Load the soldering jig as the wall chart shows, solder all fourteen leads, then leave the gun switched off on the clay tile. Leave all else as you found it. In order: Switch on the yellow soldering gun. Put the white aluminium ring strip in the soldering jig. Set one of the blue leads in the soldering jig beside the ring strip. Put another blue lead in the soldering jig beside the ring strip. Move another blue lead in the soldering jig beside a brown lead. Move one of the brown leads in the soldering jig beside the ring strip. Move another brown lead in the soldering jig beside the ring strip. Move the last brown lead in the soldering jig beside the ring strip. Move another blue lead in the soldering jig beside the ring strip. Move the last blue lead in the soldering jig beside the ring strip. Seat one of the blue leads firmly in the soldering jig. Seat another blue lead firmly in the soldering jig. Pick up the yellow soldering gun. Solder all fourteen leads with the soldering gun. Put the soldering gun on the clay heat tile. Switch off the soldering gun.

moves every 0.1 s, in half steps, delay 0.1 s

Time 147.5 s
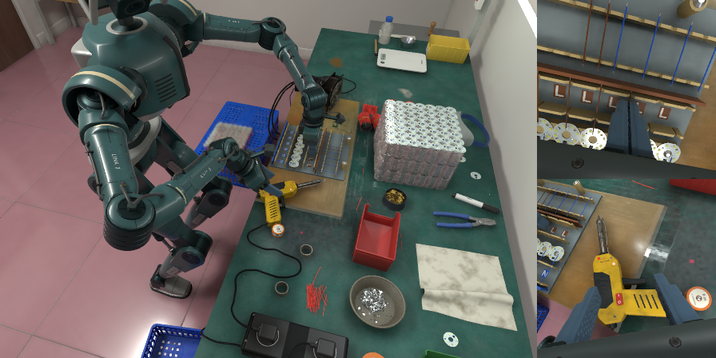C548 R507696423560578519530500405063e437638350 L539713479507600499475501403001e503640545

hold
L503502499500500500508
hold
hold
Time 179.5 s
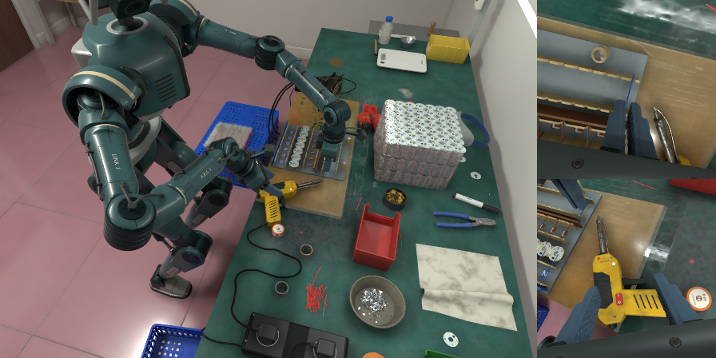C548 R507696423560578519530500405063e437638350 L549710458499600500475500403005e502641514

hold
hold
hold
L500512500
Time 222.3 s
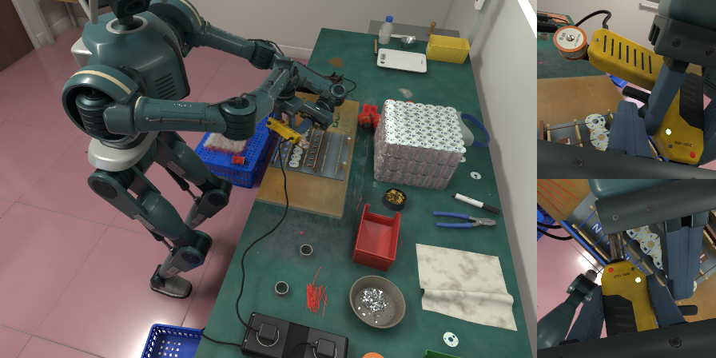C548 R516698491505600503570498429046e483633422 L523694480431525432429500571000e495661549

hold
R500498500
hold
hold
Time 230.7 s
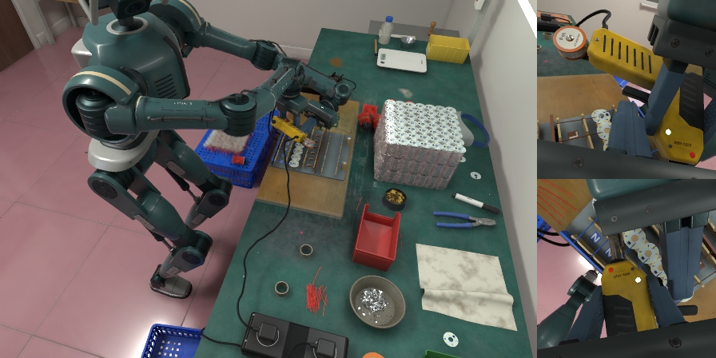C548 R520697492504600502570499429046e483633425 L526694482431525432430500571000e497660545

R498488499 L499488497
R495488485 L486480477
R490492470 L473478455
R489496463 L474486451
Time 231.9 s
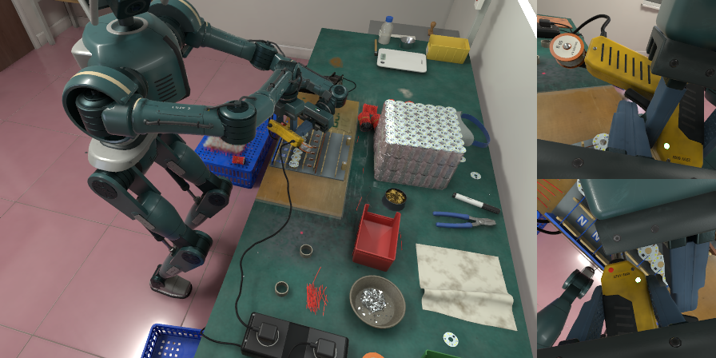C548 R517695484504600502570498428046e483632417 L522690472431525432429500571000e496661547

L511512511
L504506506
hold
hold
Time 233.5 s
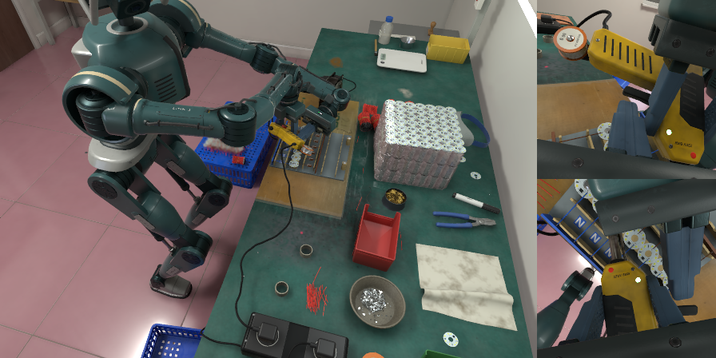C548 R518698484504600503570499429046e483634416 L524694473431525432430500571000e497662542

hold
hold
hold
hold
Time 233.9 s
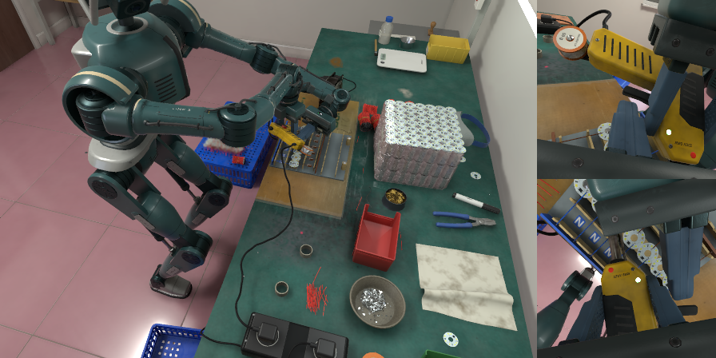C548 R518698484504600503570499429046e483634416 L524694473431525432429500571000e497662542

hold
hold
hold
hold
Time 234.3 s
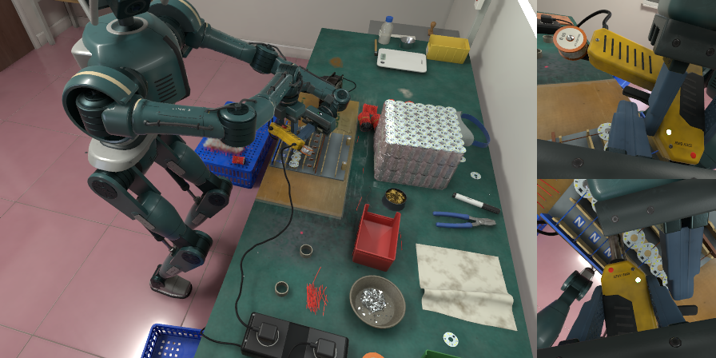C548 R518698484504600503570499429046e483634416 L524694473431525432429500571000e497662542

hold
hold
hold
L499500502
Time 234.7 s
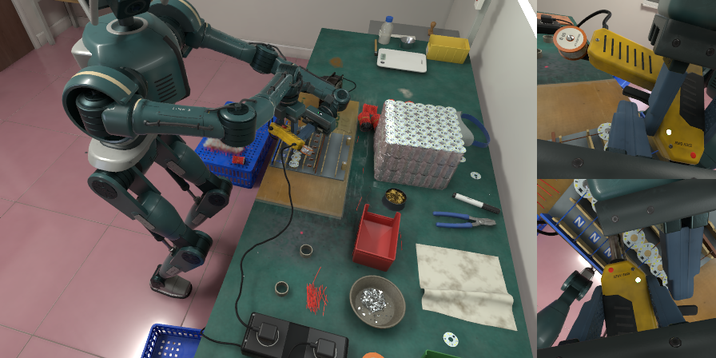C548 R518698484504600502570499429046e483634416 L524694473431525432429500571000e497662542

hold
hold
R500498500
hold
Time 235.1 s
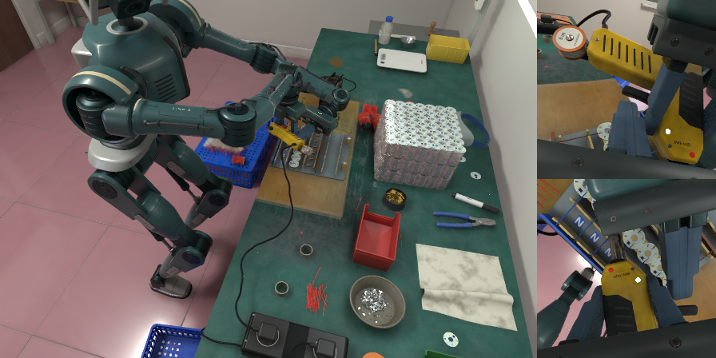C548 R518698484504600502570499429046e483634416 L524694474431525432429500571000e497662543

hold
hold
hold
hold
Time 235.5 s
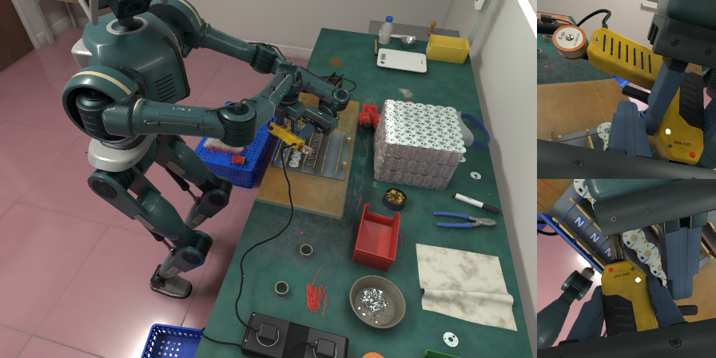C548 R518698484504600502570499429046e483634416 L524694474431525432429500571000e497662543

R499498502 L500498500
R499496502 L501498503
R499492502 L501492503
R500488500 L498488499
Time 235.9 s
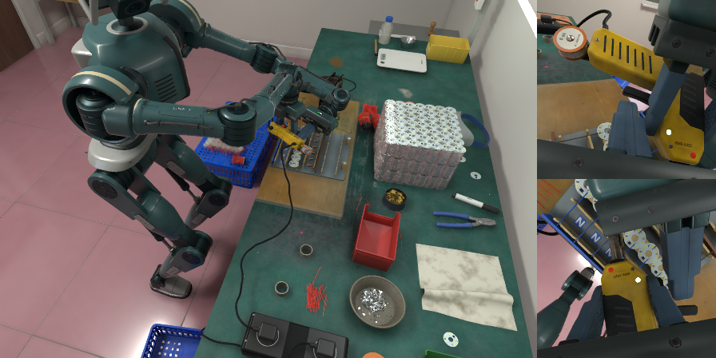C548 R518697484504600502570499429046e483633417 L524694474431525432429500571000e497662543

R493488497 L483480489
R485490494 L471478480e496498531
R483494495 L468484483
R484498496 L478494491
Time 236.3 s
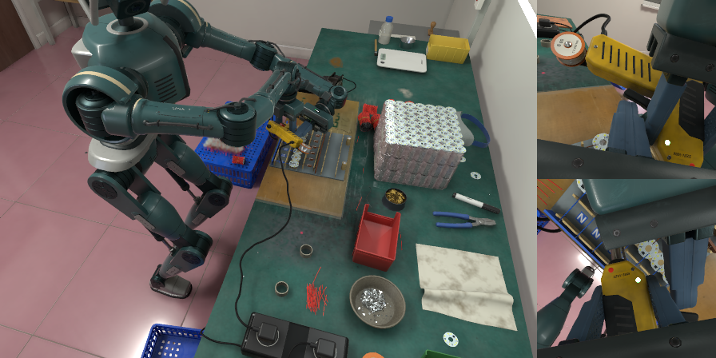C548 R516695484504600502570498428046e483632415 L521690471431525432429500571000e496661547

R491502501 L497508503
R497502501 L510514513
R500500500500498500500 L509512510
hold
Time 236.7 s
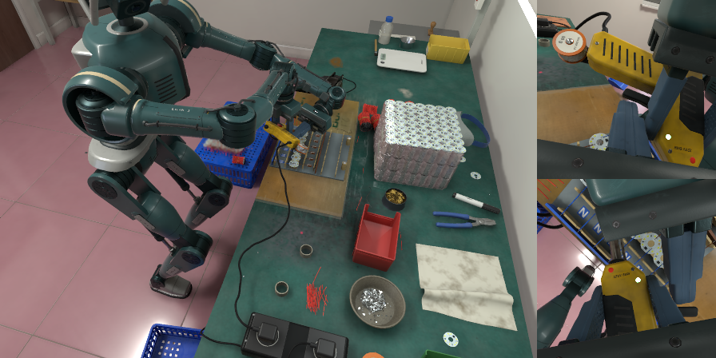C548 R514696484504600502570499429046e483633414 L521692473431525432429500571000e496662548

hold
hold
hold
R500498500
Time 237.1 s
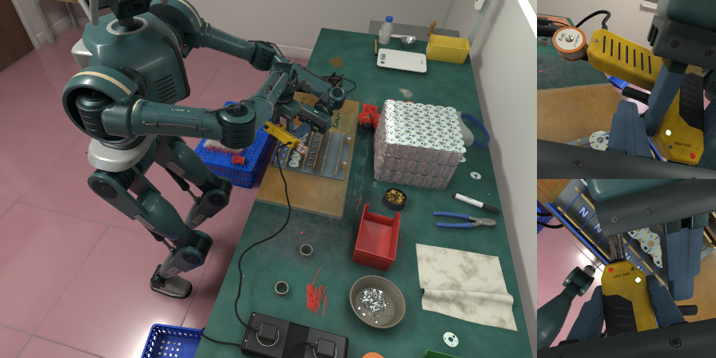C548 R514696483504600503570499429046e483633414 L521692473431525432429500571000e496662548

hold
hold
R500502500e499494497 L502504501
R500508500e499500502 L502510501
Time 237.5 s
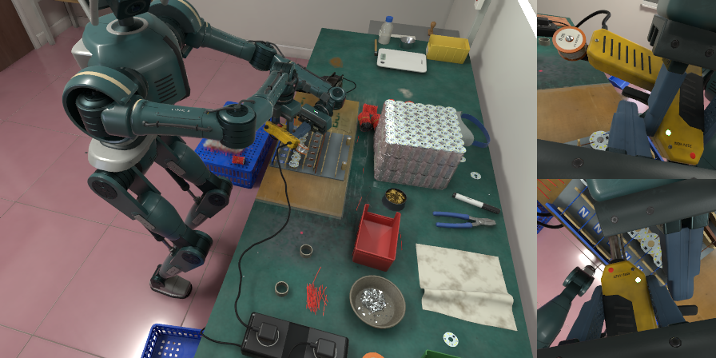C548 R514696483504600503570499429046e483633414 L521692473431525432429500571000e496662548

R500508500e499500502 L500510500
R500504500e500500504 L498506499
R499504497e500502500 L498506499502500501500
Re500498500 L499500497
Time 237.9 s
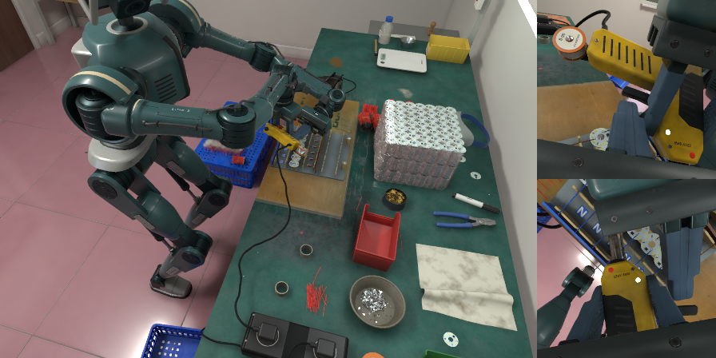C548 R514698483504600503570499429046e483633414 L521694473431525432430500571000e495663547

R499498497 L499500497
hold
hold
hold
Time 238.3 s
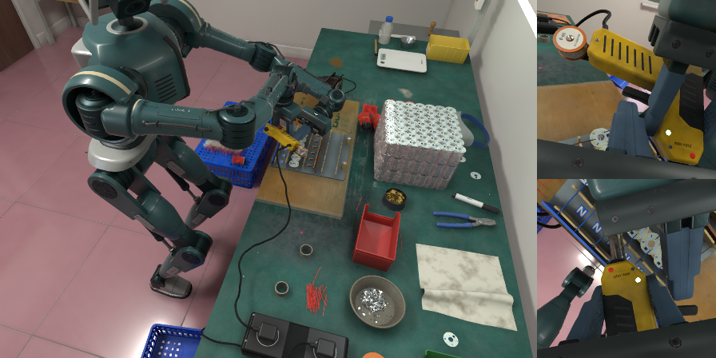C548 R514698483504600503570499429046e483633414 L521694472431525432429499571000e496662547

hold
hold
hold
hold
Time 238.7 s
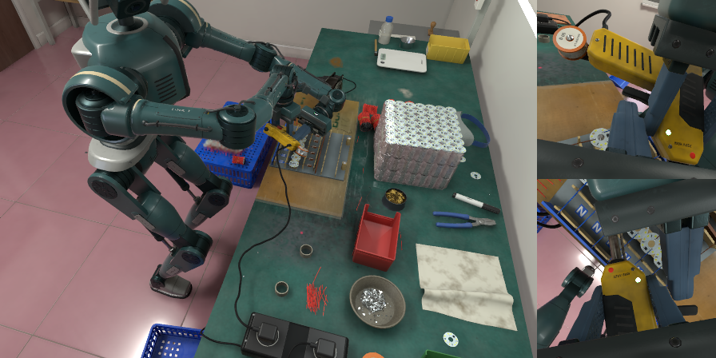C548 R514698483504600503570499429046e483633414 L521694472431525432429499571000e496662547

hold
hold
hold
hold
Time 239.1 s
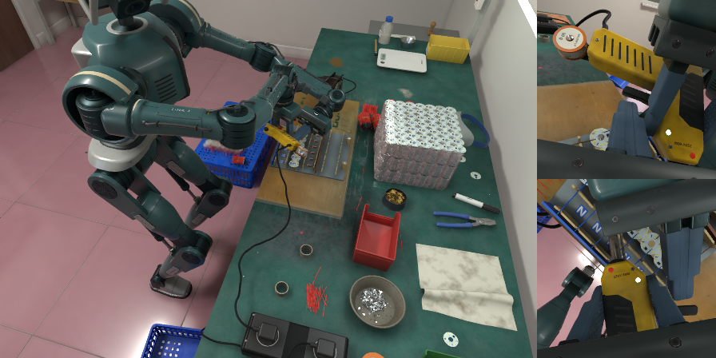C548 R514698483504600503570499429046e483633414 L521694472431525432429499571000e496662547

hold
R500498500
hold
hold
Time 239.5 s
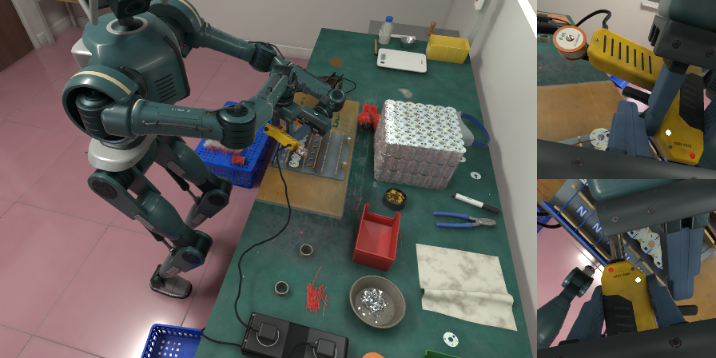C548 R514698483504600503570499429046e483633414 L521694472431525432429499571000e496662547

hold
hold
hold
hold
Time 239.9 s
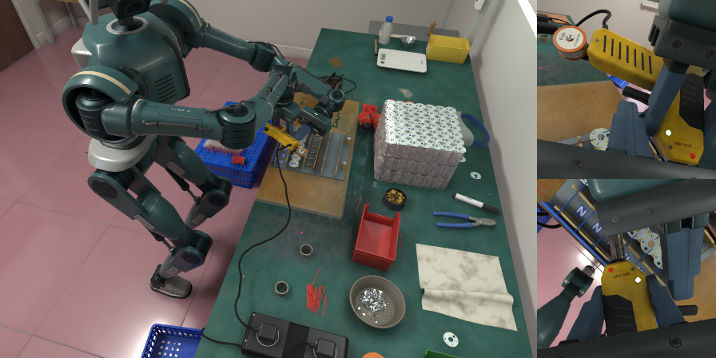C548 R514698483504600503570499429046e483633414 L521694472431525432429499571000e496662547

hold
hold
R500498500 L501500503
R501496503 L501498503
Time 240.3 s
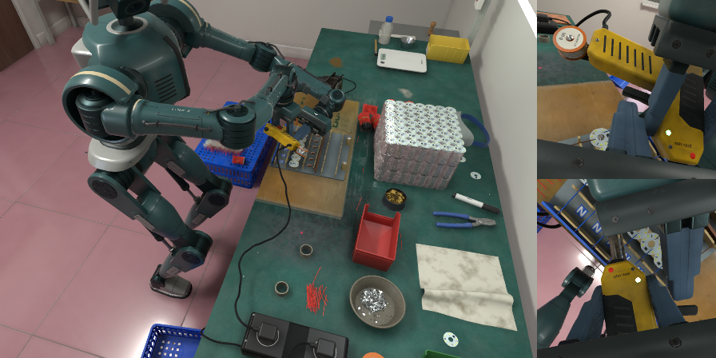C548 R514698483504600503570499429046e483633414 L521694472431525432429499571000e496662547

R501492503 L501494503
R500488500 L499488497
R501488487 L493480480
R503490475 L488476461
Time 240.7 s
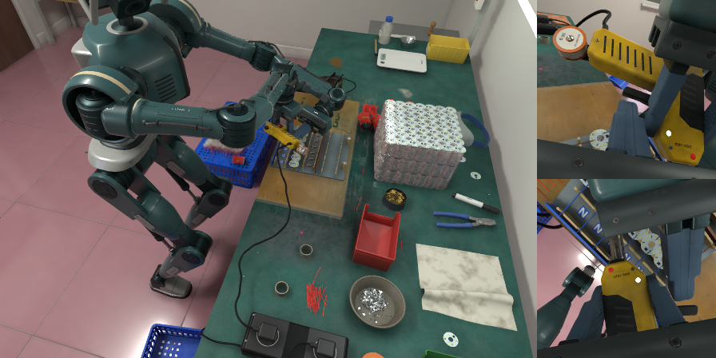C548 R514696483504600503570499429046e483632414 L521693472431525432429499571000e496662547

R506496470 L491482458
R506500470 L499494465
R503502482 L509506484
L514514503
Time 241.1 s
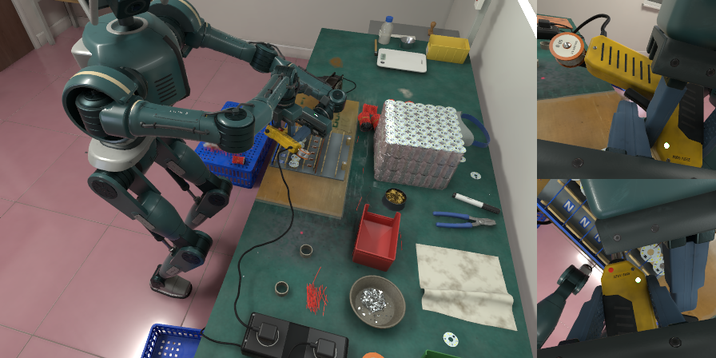C548 R515695478504600502570498428046e482632409 L520690466431526432429499571000e496662544

L511512511
hold
hold
hold
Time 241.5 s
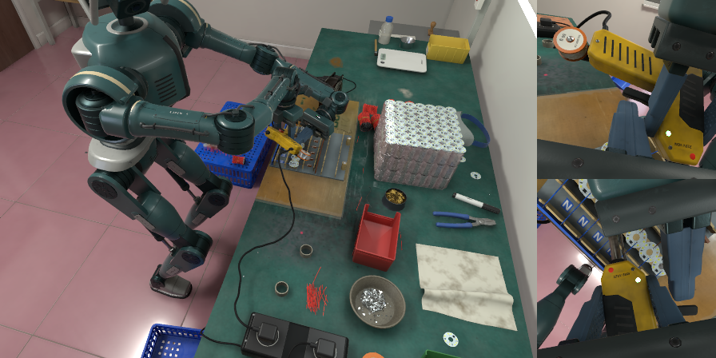C548 R515696477504600503570499429046e482632408 L522692466431525432430499571000e497662541

hold
hold
hold
hold
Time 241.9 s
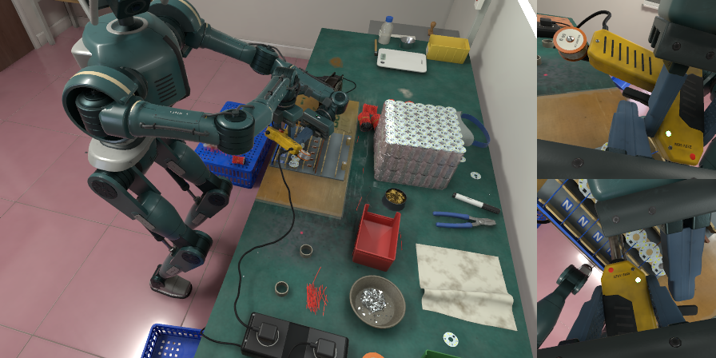C548 R515696477504600503570499429046e482632408 L522692466431525432429499571000e497662541

hold
R503502499 L503504499
R505506498 L503508499
R503508497 L503510499
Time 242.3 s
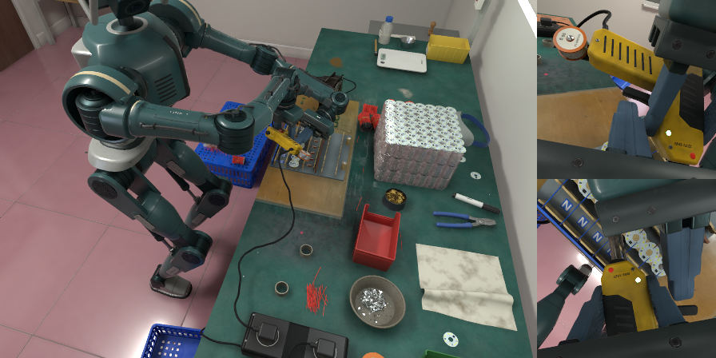C548 R516696477504600503570499429046e482632408 L522693466431525432430499571000e497662541

R501504498 L501508498
hold
R499500497 L499500497
hold
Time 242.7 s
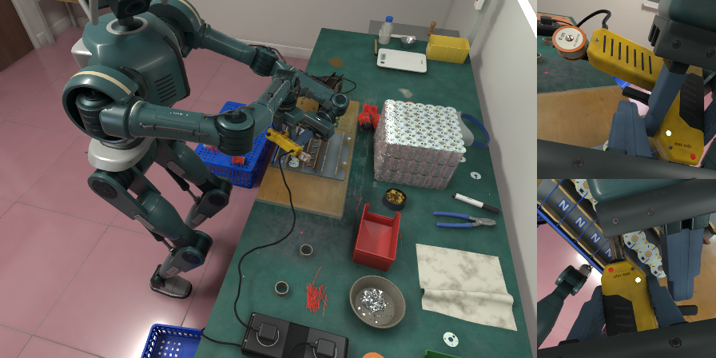C548 R516697477504600503570499429046e482633408 L522694466431525432429499571000e497662539

hold
hold
L500500500
hold
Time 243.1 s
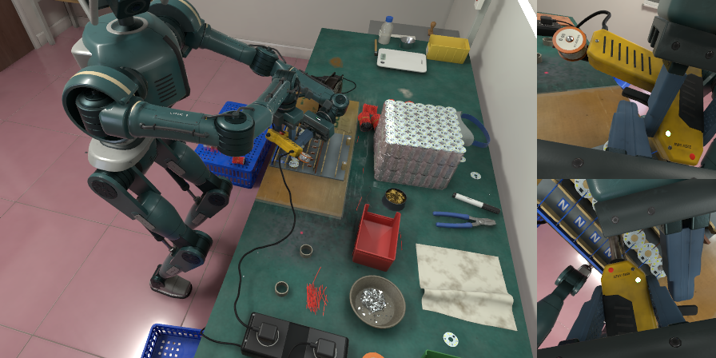C548 R516698476504600503570499429046e482633408 L522694466431525432429499571000e497662539

hold
hold
hold
hold
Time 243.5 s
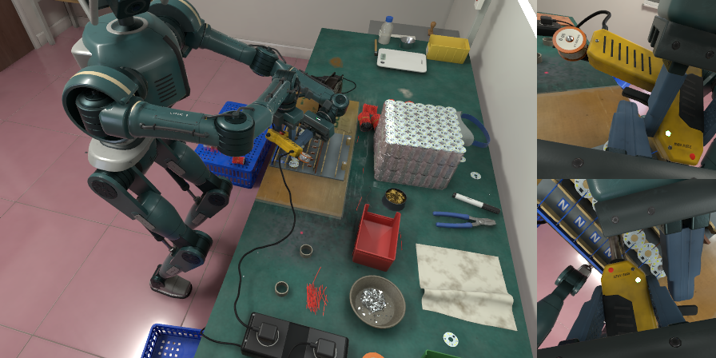C548 R516698476504600503570499429046e482633408 L522694466431525432429499571000e497662539

hold
hold
hold
hold
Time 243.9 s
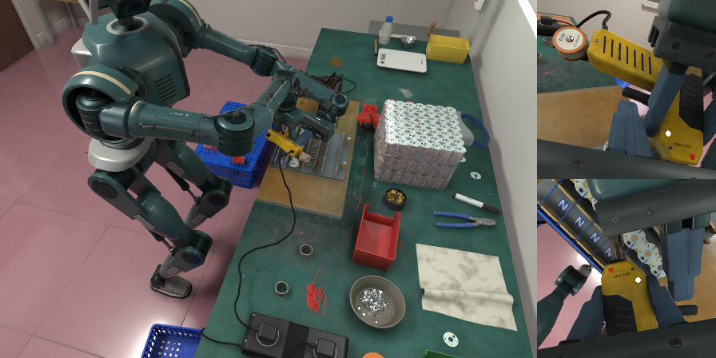C548 R516698476504600503570499429046e482633408 L522694466431525432429499571000e497662539

hold
R500498500
hold
hold
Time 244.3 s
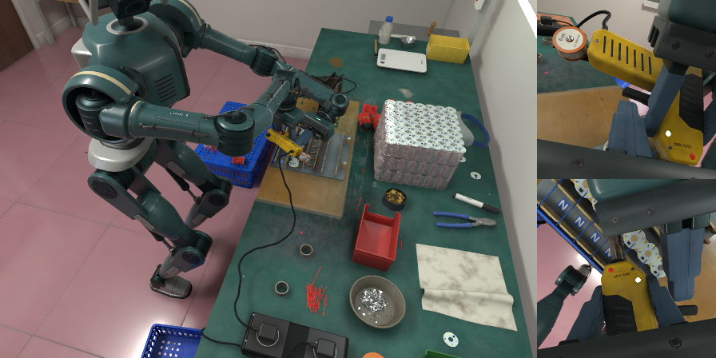C548 R516698476504600503570499429046e482633408 L522694466431525432429499571000e497662539

hold
hold
hold
hold
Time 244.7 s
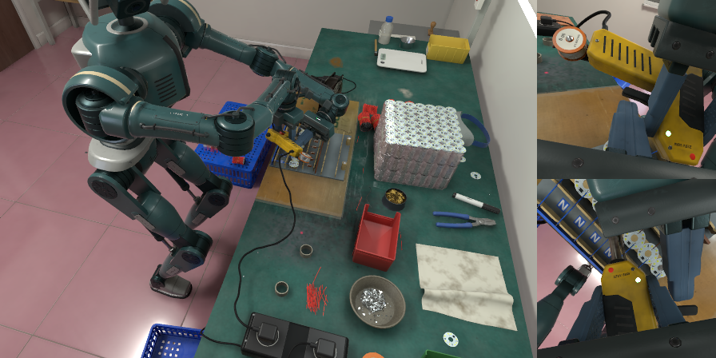C548 R516698476504600503570499429046e482633408 L522694466431525432429499571000e497662539

hold
R499498502 L501500503
R499496502 L501498503
R499492502 L501494503
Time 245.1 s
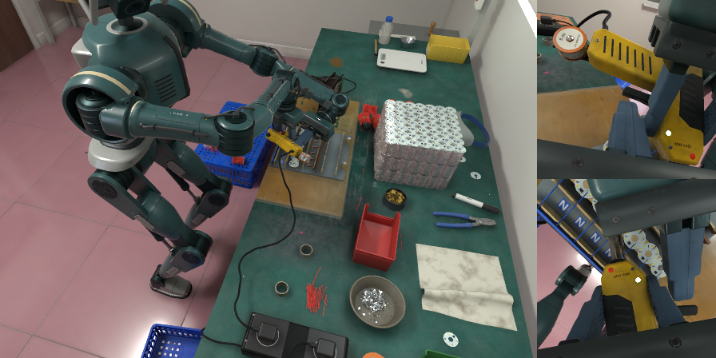C548 R516698477504600503570499429046e482633408 L522694466431525432429499571000e497662539

R500486500 L496488499
R493486497 L483480489
R487492495 L471476480e497498529
R483496495 L470484484e498498527
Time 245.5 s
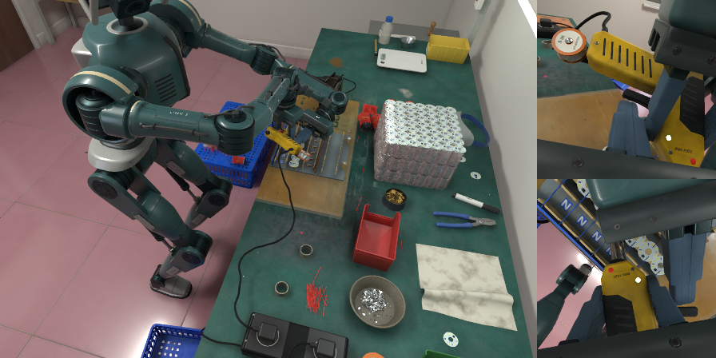C548 R515696476504600502570499429046e482632408 L520691465431525432429499571000e497662541

R484500496 L478494491
R489502500 L495506502
L510514513
L511512511
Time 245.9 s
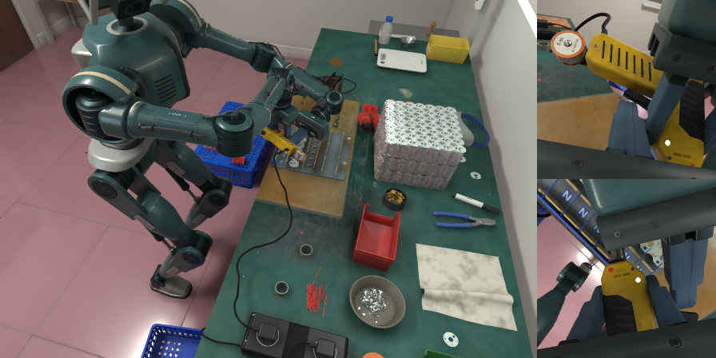C548 R512695476504600502570499428046e482632406 L518691464431526432429499571000e496662545

hold
L500500500
hold
hold
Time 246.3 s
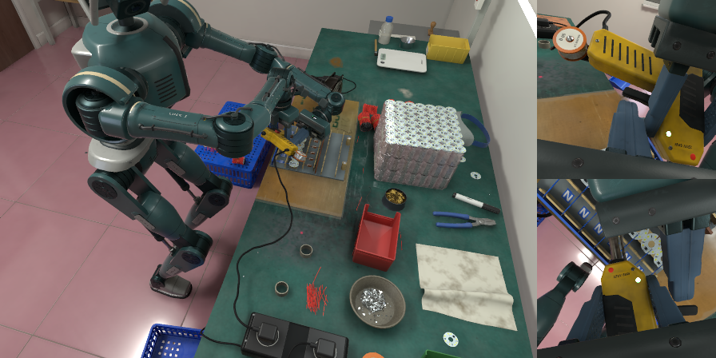C548 R512696476504600503570499429046e482632406 L519692465431525432429499571000e496663544

hold
hold
Re500492500
R499502497 L500506500
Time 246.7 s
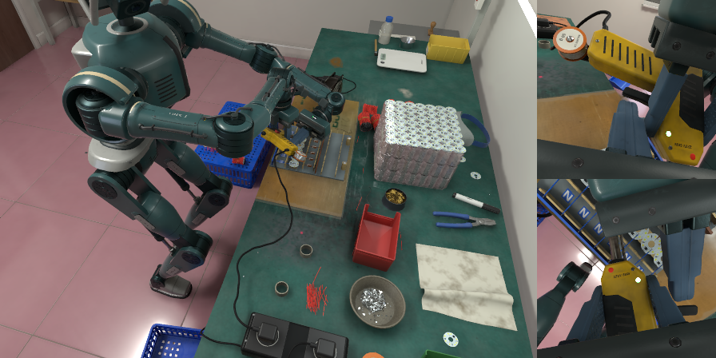C548 R512696476504600503570499429046e482632406 L519692465431525432429499571000e496663544

R499508497 L500510500
R500508500 L498510499
R500506500 L501506498
L501504498
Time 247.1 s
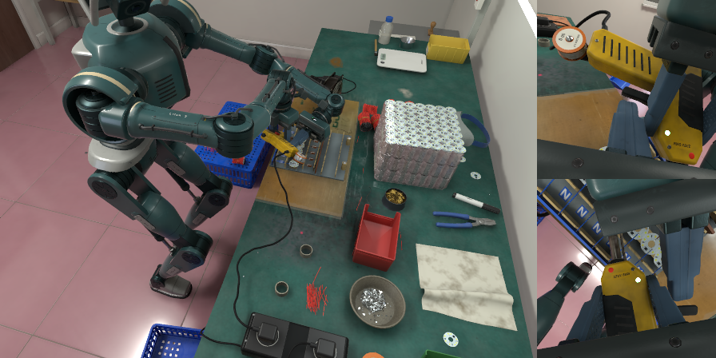C548 R512697476504600503570499429046e482632406 L519694465431525432430499571000e496663543

R500498496 L499502497
R500498496
hold
hold
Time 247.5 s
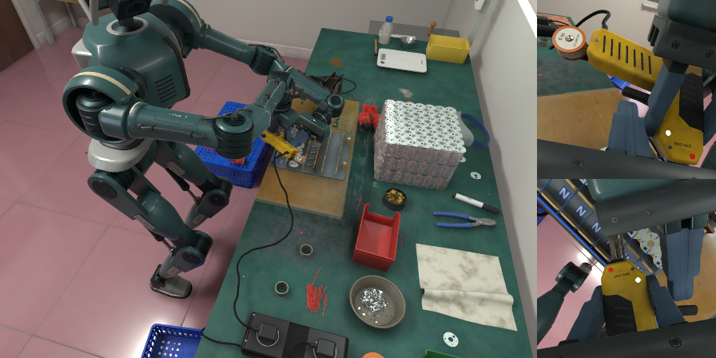C548 R512698475504600503570499429046e482633405 L519694464431525432430499571000e496663543

hold
hold
hold
hold
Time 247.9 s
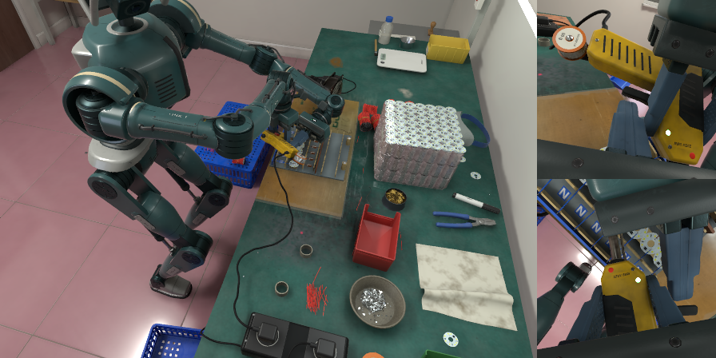C548 R512698475504600503570499429046e482633405 L519694465431525432429499571000e496663543

hold
hold
hold
hold
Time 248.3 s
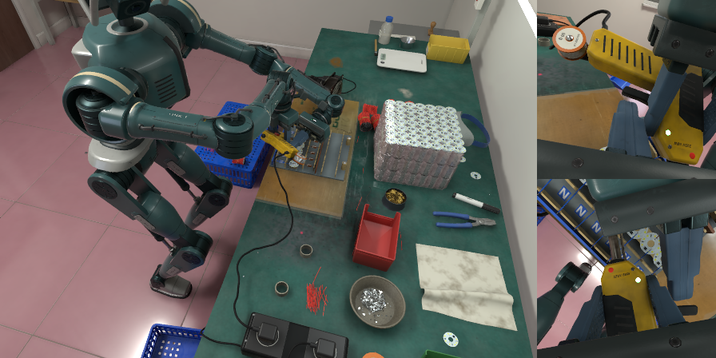C548 R512698475504600503570499429046e482633405 L519694465431525432429499571000e496663543

hold
hold
R500498500
hold
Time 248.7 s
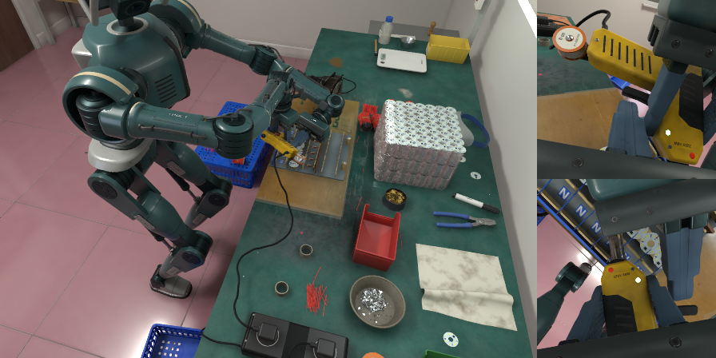C548 R512698475504600503570499429046e482633405 L519694465431525432429499571000e496663543

hold
hold
hold
hold
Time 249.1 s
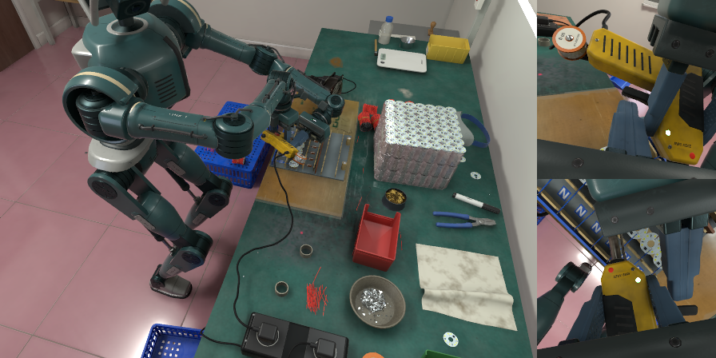C548 R512698475504600503570499429046e482633405 L519694465431525432429499571000e496663543

hold
hold
hold
R499498502 L501498503
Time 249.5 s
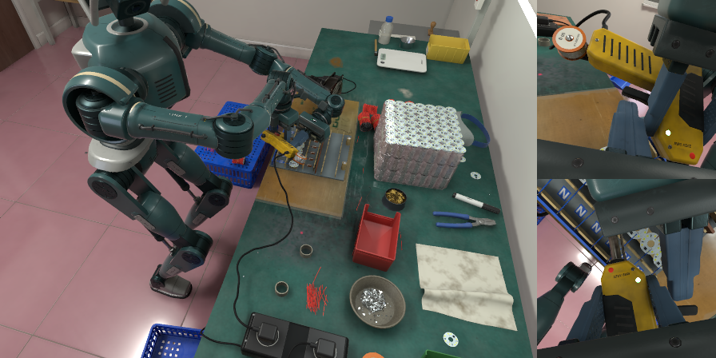C548 R512698475504600503570499429046e482633405 L519694465431525432429499571000e496663543

R499496502
R499492502 L501494503
R501486498 L499488497
R503488488 L494480478
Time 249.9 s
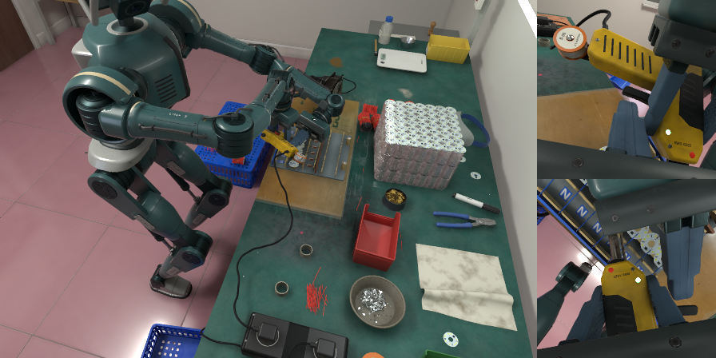C548 R512697476504600502570499429046e482632406 L519694465431525432430499571000e496663543

R505492476 L488476461
R506496470 L491484458
R505500472 L498494467
R502502484 L508506486
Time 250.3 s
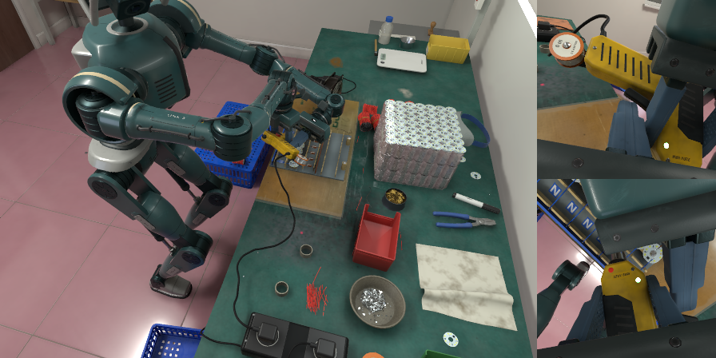C548 R513695470504600502570498428046e481631402 L518690458431526432429499571000e497663541

L513514505
L511512511
hold
hold
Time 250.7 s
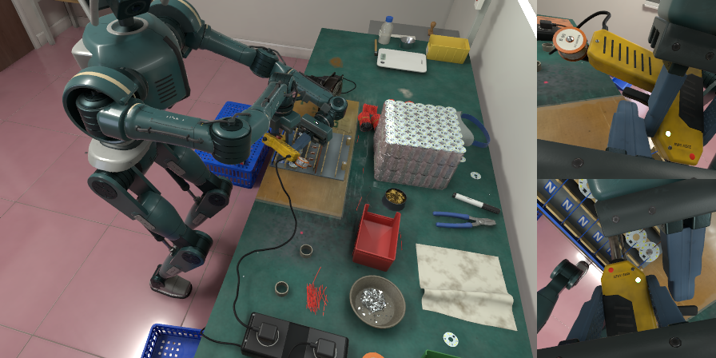C548 R513696469504600503570499429046e480632400 L520692459431525432430499571000e497663537

hold
hold
hold
hold
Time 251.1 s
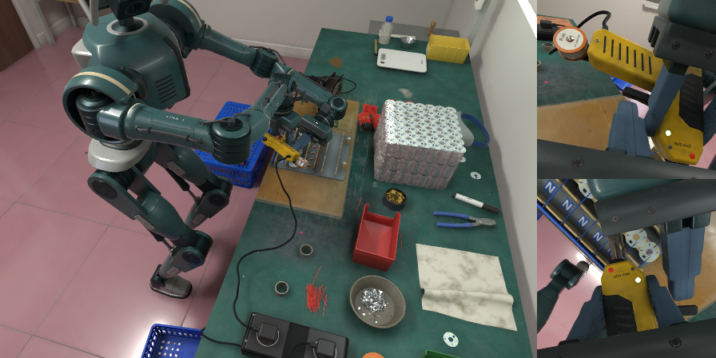C548 R513696469504600503570499429046e480632400 L520692459431525432430499571000e497663537

hold
R503502499 L503506499
R505508498 L505510498
R503508499 L503510499
